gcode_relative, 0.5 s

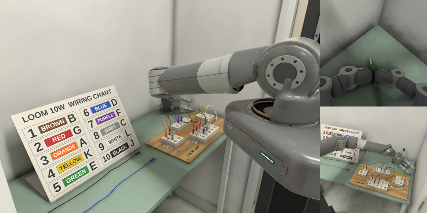R 25 -844 9, -25 -64 -73, -96 24 12, 3, tips 0 -15 158, 30 124 157, 0 12 160, -30 125 157. Base. Camera 464 377 562, -27 -88 -38, -96 29 1

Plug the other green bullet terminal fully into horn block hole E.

G91 G1 X0.0 Y0.0 Z0.0 A0.0 B0.0 C0.0 S0.0
M100 (thumb) 0.0 5.4 -4.4
M100 (index) 0.0 -7.3 6.3
M100 (middle) 0.0 -12.2 -8.9
M100 (ring) 0.0 -7.1 6.1
